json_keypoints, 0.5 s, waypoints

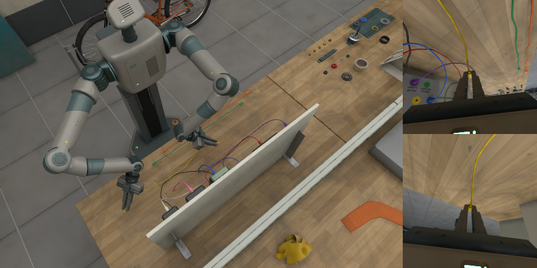R 556 -477 925, 34 -62 -71, 88 48 0, 12. L 553 124 926, 34 62 -71, -87 49 0, 12. Base. Camera 1094 -351 2341, -39 28 -88, 62 79 -3
{"right": {"points": [515.3, -403.4, 1010.6, 542.2, -484.9, 925.3, 569.9, -469.6, 925.3]}, "left": {"points": [511.7, 50.1, 1010.9, 538.8, 131.8, 925.8, 566.4, 116.4, 925.7]}, "base": [0.0, 0.0, 0.000]}

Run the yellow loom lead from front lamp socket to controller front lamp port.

{"right": {"points": [518.6, -360.0, 1063.7, 577.9, -421.1, 978.6, 590.6, -405.6, 978.6]}, "left": {"points": [518.0, 60.1, 1063.5, 584.6, 113.5, 978.6, 595.2, 96.5, 978.6]}, "base": [-0.1, 0.0, 0.000]}
